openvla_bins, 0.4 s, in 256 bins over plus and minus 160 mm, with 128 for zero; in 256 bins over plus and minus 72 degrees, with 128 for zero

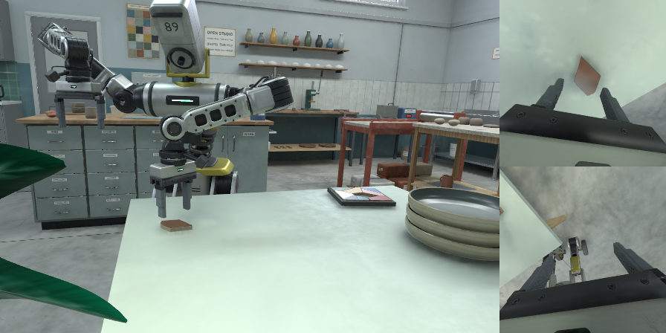R -495 -124 968, -3 98 21, -99 -5 9, 110. L -193 108 846, -3 98 22, -61 16 -77, 69. Base. Camera 341, 3 -98 -21

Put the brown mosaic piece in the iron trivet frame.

128 128 128 128 128 128 255 125 133 127 128 128 128 160 128 128 128
